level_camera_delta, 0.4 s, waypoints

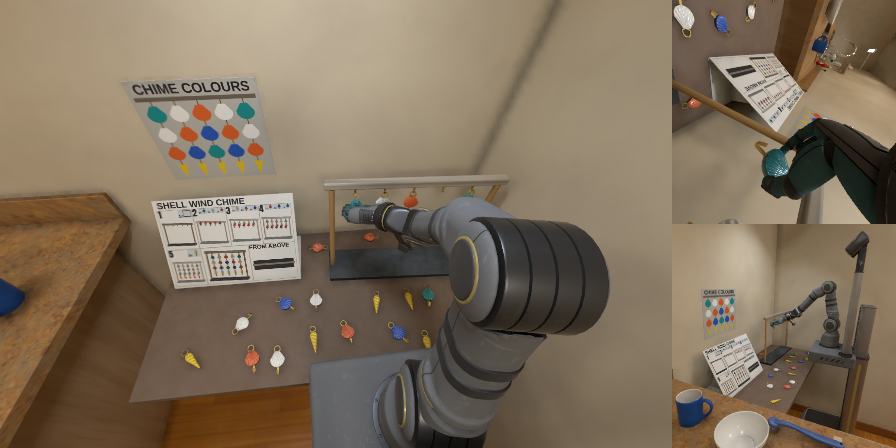R 53 500 499, -6 46 88, -100 1 -7, 22, tips 13 16 104, 13 64 105, 5 36 58. Base. Head -7 49. Camera 819, 0 75 66, 100 0 0

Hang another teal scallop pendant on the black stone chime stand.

R499508517497500499485t499504500i500495499m500500500
